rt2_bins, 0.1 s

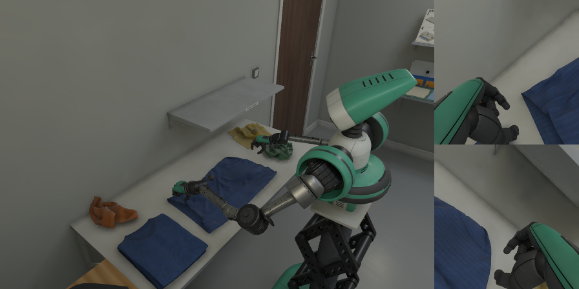R 598 -266 128, 36 2 -93, 93 9 37, 18, tips 15 24 124, 15 70 125, 6 44 74, -10 40 66, -21 39 60. L 649 318 128, 26 -2 -97, -96 9 -26, 17, tips 15 -24 125, 15 -70 125, 6 -43 74, -10 -40 66, -21 -39 59. Base. Camera -256 1099 1170, 55 -64 -53, -77 -64 -2

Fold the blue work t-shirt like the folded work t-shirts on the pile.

0 128 128 128 128 128 128 208 128 128 128 128 128 128 128 128 128 128 128 128 128 128 128 128 128 128 128 128 128 210 128 128 128 128 128 128 128 128 128 128 128 128 128 128 128 141 132 128
